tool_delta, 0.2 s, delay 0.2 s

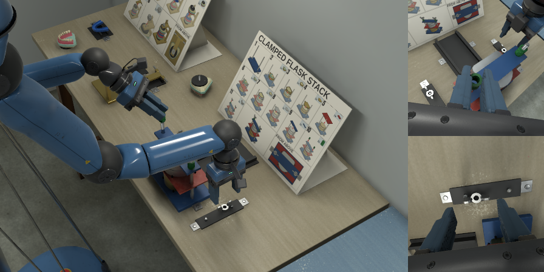R 45 1274 1034, 0 100 0, -83 0 -56, 62. L -130 1131 1203, 74 64 -19, -24 0 -97, 18. Base. Camera 2174, -1 71 70, 100 1 0

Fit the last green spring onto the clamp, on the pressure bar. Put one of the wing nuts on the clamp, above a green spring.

R500500500 L493500506500500500491 B500500500
